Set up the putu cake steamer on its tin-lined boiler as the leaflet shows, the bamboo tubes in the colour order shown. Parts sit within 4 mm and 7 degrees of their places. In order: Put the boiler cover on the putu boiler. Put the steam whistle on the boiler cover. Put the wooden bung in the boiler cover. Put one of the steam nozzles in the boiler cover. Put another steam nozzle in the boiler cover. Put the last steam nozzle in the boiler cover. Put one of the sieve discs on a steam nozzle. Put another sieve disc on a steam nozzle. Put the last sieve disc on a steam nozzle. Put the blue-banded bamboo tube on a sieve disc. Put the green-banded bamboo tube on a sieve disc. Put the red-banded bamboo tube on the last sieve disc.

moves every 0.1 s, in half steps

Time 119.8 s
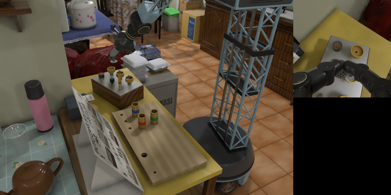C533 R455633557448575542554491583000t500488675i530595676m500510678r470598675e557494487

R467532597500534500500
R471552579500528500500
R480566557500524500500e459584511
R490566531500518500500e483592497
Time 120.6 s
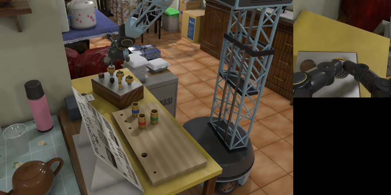C533 R448652576461575554575491566000t500488675i530595676m500510678r470598675e544519491

hold
R499494498
hold
hold
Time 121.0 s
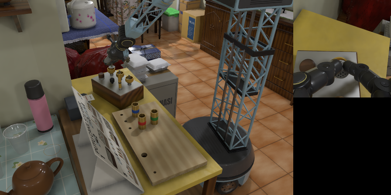C533 R449652576461575554575491566000t500488675i530595676m500510678r470598675e544519491

R497500502500498500500
R495500503500496500500
R496498505500496500500
R496498505500496500500
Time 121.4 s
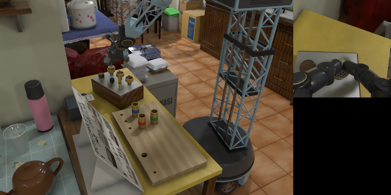C533 R448652576460575553573491567000t500488675i530595676m500510678r470598675e543518492

hold
hold
R498502501
R498504501
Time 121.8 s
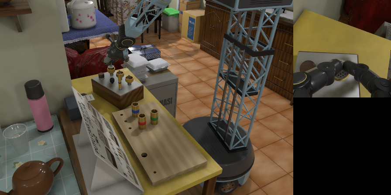C533 R448652577460575553573491568000t500488675i530595676m500510678r470598675e542518492

R500508500
R501508502
R501510502
R501512502
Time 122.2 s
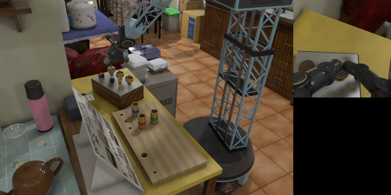C533 R448654577460575553573491568000t500488675i530595676m500510678r470598675e542520492

R500516500
R500514500
R500508500
hold
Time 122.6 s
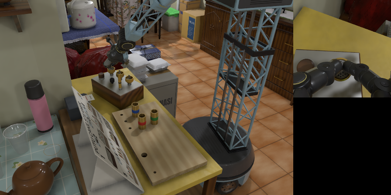C533 R448656577460575553573491568000t500488675i530595676m500510678r470598675e541522492

hold
Rt500506497m500490496
Rt500502499m500497499
Rt500499500m500501500
hold
